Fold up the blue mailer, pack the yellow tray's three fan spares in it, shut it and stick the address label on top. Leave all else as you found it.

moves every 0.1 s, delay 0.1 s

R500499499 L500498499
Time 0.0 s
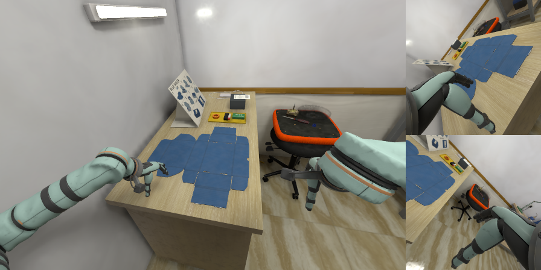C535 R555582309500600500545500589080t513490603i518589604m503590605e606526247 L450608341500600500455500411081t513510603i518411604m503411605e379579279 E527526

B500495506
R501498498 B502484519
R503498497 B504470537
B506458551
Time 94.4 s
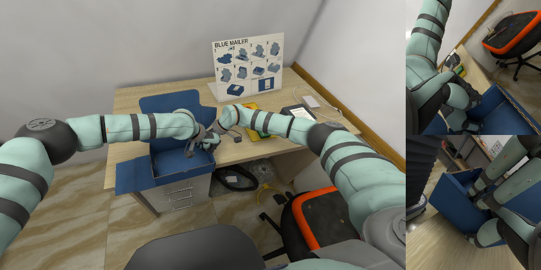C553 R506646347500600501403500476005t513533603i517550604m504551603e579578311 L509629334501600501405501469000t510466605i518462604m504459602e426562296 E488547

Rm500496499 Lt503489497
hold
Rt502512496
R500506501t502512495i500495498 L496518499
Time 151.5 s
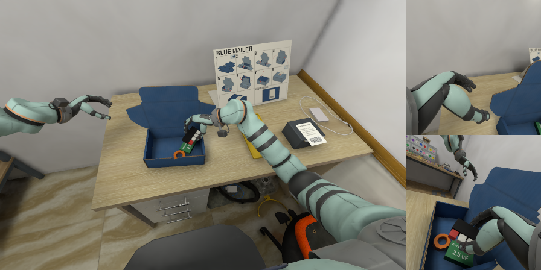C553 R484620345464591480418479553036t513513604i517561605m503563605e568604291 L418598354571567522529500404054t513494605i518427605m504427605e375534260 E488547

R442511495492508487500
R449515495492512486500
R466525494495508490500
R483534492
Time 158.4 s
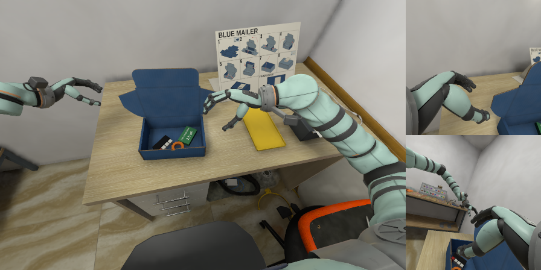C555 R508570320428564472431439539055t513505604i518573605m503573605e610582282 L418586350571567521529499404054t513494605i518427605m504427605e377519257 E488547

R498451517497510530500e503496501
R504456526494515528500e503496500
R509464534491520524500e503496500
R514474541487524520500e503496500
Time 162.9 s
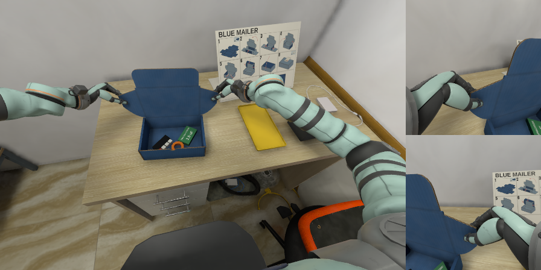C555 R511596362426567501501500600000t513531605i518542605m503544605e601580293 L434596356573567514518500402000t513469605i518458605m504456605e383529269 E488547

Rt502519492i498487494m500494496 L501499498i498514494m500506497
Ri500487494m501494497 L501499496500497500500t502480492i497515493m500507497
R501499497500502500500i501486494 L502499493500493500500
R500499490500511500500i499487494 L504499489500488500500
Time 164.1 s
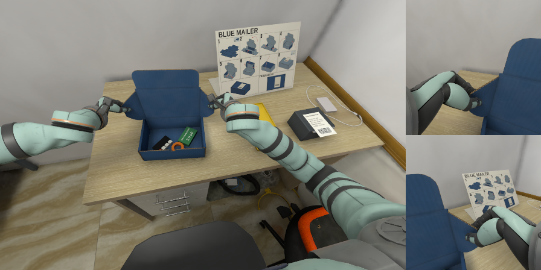C555 R507596351441567546561499579000t512532604i516543606m504542605e576605286 L440596346550567555574501433000t513468605i517457606m504458604e379559262 E488547

R482502490500519500500m500496498e437525478 L521500493501482500500e532557512
R482502491500516501500e447514481 L521501495501484500500t501480492m500503499e540565506
R482504490501513501500e460508485 L520503494501487499500e543562500
R486509487503507500500e481507486 L517508490503493499500e531545492
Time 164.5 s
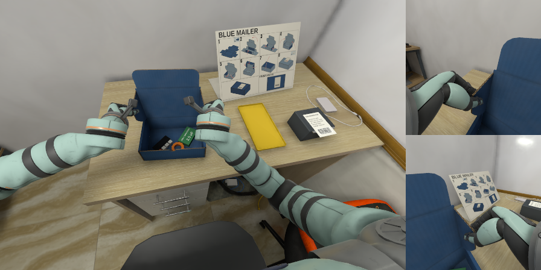C555 R502596348456566561580499560000t515532604i516545606m504543605e553612278 L446597344533566567589502454000t515468605i517455606m503458604e394584264 E488547

R490514483504501501500t499517493i500483493e502507487 L514513485505499500500e515530485
R494519481504498501500 L511517483505501500500e506521481
R497521483505497501500 L508520484505502499500t498482492e501517480
R499523486504497502500t496516493 L505523486505503499500e498514478
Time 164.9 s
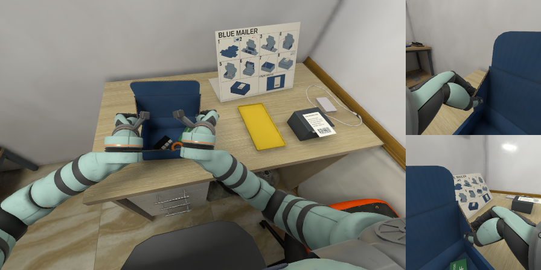C555 R499602342460561568583494555000t517533604i519548607m504543605e557615272 L449602338528561574591506460000t516467604i517453607m503457605e397595257 E488547

R500525488504497502500e520505486 L502526488504503499500e497513478
R503526491504496501500e520505483 L500526490504503499500e495509478
R504525493503495500500e520503485 L499524492504504500500t497483493m500506497e493505480
R502516496501496500500e514501492 L500515495502504500500e494501488
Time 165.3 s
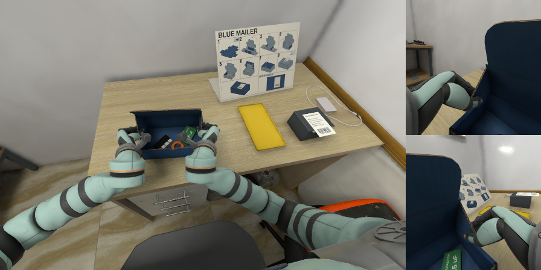C555 R501611337458555572582490556000t515533604i520547607m504543605e565617265 L448611332529555578591509459000t515467604i517453607m503457606e396600247 E488547

hold
hold
R499502500499498500500
hold
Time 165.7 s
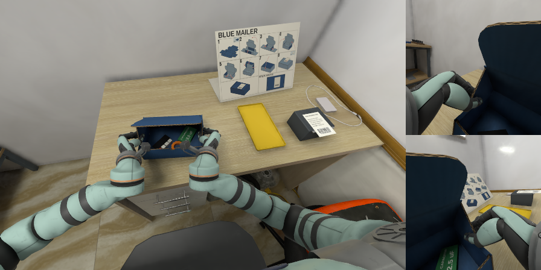C555 R502614336457554572582489557000t515532604i520547607m504543605e566617264 L448614332530554579590511458000t514467604i517454607m503457605e396600246 E488547

hold
L503502500t498487495i499516494m501504498
L504502500t499495498i500505498m500501499e502503497
R499501500 L505501500t500501500i500499500m500499500e504505495
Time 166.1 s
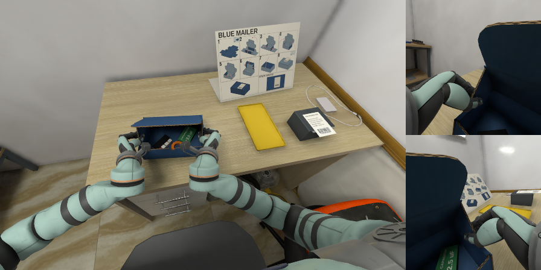C555 R502614336457554573582489557000t514532604i520547607m504543605e566617264 L448614332530554579590511458000t514468604i518453607m503457605e396601245 E488547

L505500500t500501500i499499500m500498500e504505496
Rt497516494 L505500499t500501500i499498500m500498500e504505496
L505499498t500501500i499497500m500497500e504505495
L505499497t499504499i500491500m500493500e505506495
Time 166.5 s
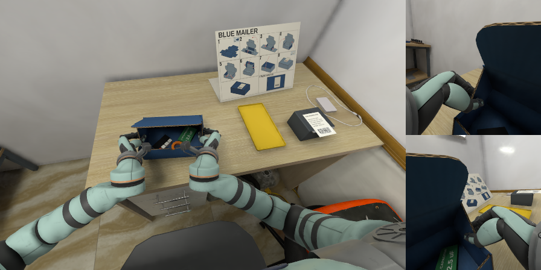C555 R502614336457554572582489557000t514532604i520547607m504543605e566617264 L449614331531554578590510458005t514471605i517451607m503455605e399604243 E488547

L505499495t499512499i500486497m500487500e505506493
L505499491t498517499i501480495m500485500e505507490
L504498488t499519500i501476492m500482500e505507487
Ri496480491m499497499 L503498484t499518500i501476494m500482500e505509483
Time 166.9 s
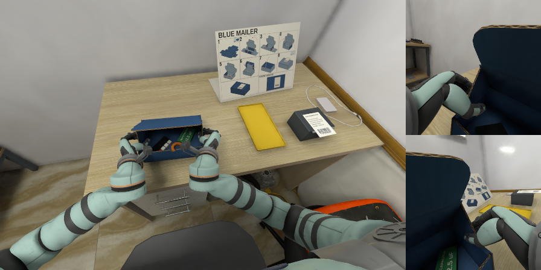C555 R502614336456554572581490557000t513531604i520545606m504541604e567617264 L450614327532555577590509457038t513486604i517432603m503439605e401607238 E488547

L501498483500503500500t500518501i500486501m501481500e502508479
L495497484496514499500t500517500i500490504m501482500e481494476
Rt499518493 L489494487491524500500t500513499m500483500e457472483
L484489491483522506500m500489500e454460505
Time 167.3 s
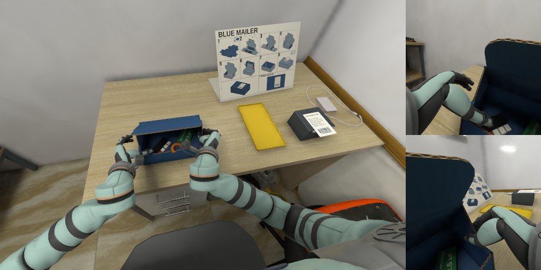C555 R502614336456554572581490558000t513531604i517544606m503541605e567617264 L448613320546559566580506440080t513507604i518413605m503416606e393603229 E488547

L480484496476516514500i500497499e464458527
L481476503472518518500
L483468510471523516500
L486457520477530510500i500499500
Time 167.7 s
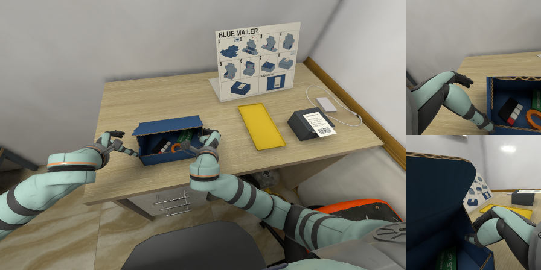C555 R502614336456554572581490558000t513531604i517544606m503541605e567617264 L440605320542587524559493419081t512510603i518411604m503411605e379582244 E488547

L492448529485536502500e491450535
L500446536498539493500e503478526
L507451538510539485500e512503521
L510464534520537481500e520523515
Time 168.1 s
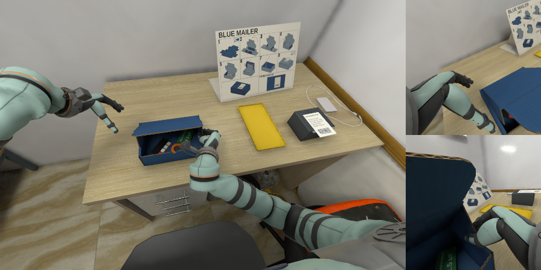C555 R502614335456554572581490558000t513531604i517544606m503541605e567617264 L440584333552585491505487401081t512510603i518411604m503410605e379570256 E488547

L510478528527535480500e527536512
L510491521532532481500e534543509
L509503514534529482500e539543509
L507514507536527484500e542538508
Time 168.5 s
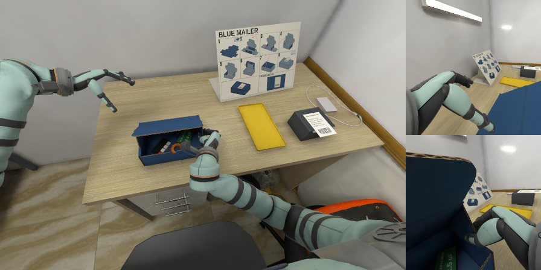C555 R502614335456554571581490558000t512531604i517544606m503541605e567617264 L444578343571571495459535416081t512510603i518411604m503410605e393586261 E488547

L506523501536525486500
L505530495536522489500
L503535490536520491500
L501538487533517492500
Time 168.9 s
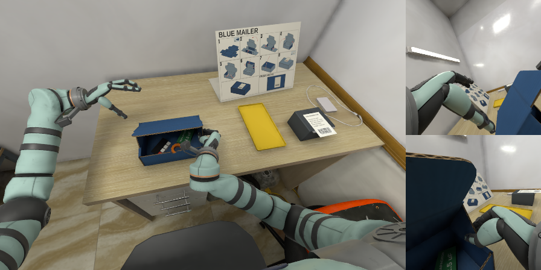C555 R502614335456554571581490558000t512531604i517544606m503541605e567617264 L446590342582556503448578465081t512510603i518411604m503410605e407596264 E488547

L500537486528514494500
L500524489518508498500
Rt499517493i498481491m501499499 L500509495508504500500
L500502498
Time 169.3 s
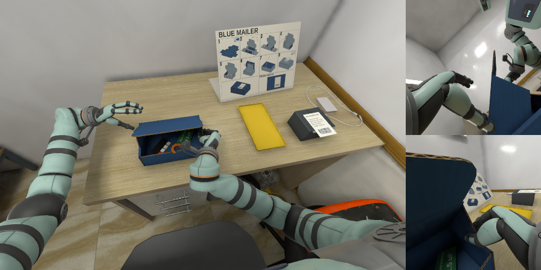C555 R502614335456554571581490558000t512531604i518544606m503541605e567617264 L446601338587549508451587496081t512510603i518411604m503410605e412597266 E488547

hold
Ri497482492
hold
Rt499514495i497487494 L502499497500499501500
R499500499t499505499i500496499m500499500 L510504487499494506500
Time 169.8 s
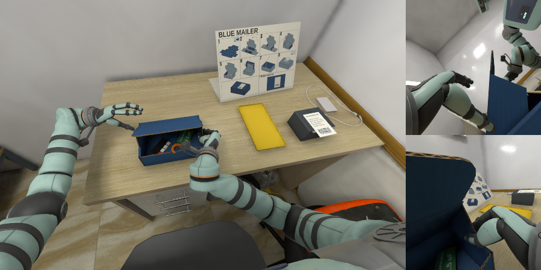C555 R502614335456554571581490558000t513531604i518544606m504541604e567617264 L446602338586550507450587496081t512510603i518411604m503410605e412597266 E488547

Rt500499500i502501500m500501500e497502496 L518508479498489512500
R499499498t500498500i503501501m500501500 L519508485498491513500
R498499498t500498500i501502500m500502500e495502495 L515508495498497511500
R498499499t499498499i501504500m500503500e495501495 L510509501498500510500
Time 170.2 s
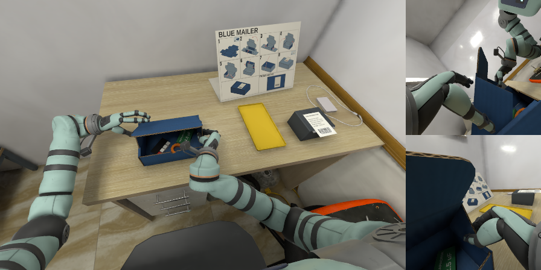C555 R501614335456554571581490558002t513529605i519546607m504542604e565618262 L452606332576563515438577487081t512510603i518411604m503410605e413606255 E488547

R498499498t500495500i501507500m500508500e497500498 L506509502498500510500
R499498496t500490500i501516499m500513501 L503508500499500508500
R500498494t500485501i499520497m500517501 L502509499499501505500t500501500
R501499491t500482500i498519497m500519500 Lt500504499
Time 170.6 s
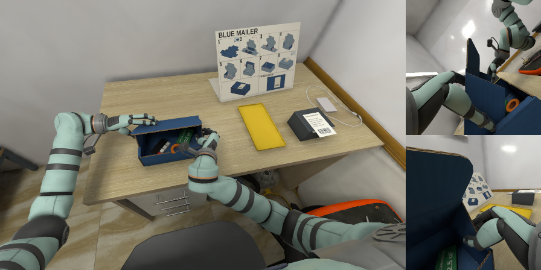C555 R500614334456554571581490558020t513522605i520557606m504552605e565618261 L453609333567573514428568485081t513507604i517408603m503410605e412605256 E488547

R501499488t500485500i498513499m500517500 L503507500500500501500t500506498i501504501
R502498486t500491500i499506501 Lt500507498i501504502
R505498484499498500500t500497500i500501501 Lt500509497i501505502
R511497487496487500500e528498492 Li501506502
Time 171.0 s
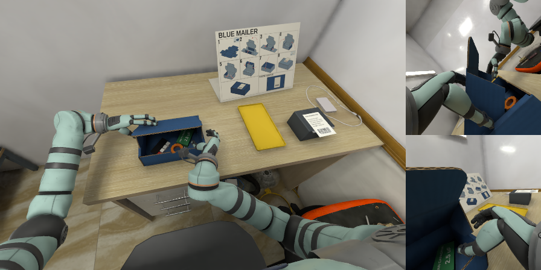C555 R501614329455555571580490559053t513506605i518573605m504571605e566619256 L453609333565575513426566485081t513505605i518408603m503410605e412605256 E488547

R516493494492475497500 Lt500511497
R518481513490472484500 Lt500512496i500506502
R517469532492474471500e518478556 Lt500512496i500506503
R513463536493475465500e502474564 Lt501512496
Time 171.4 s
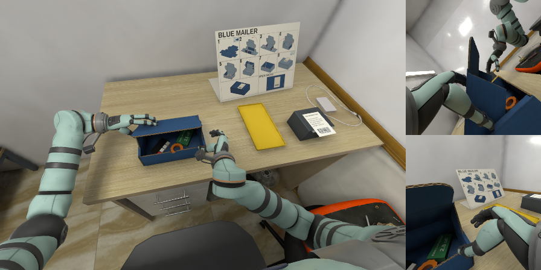C555 R507609330446570546554488583053t513506605i518572605m504572605e580613269 L453609333565575513426566485081t512507604i518410604m503410605e411605257 E488547

R508461530492475464500e491472561
R498457511491471470500e482472553 Lt500512495
R487454492489466476500e478468551 Lt499513495
R477454480487463479500e485449560 Li501503501
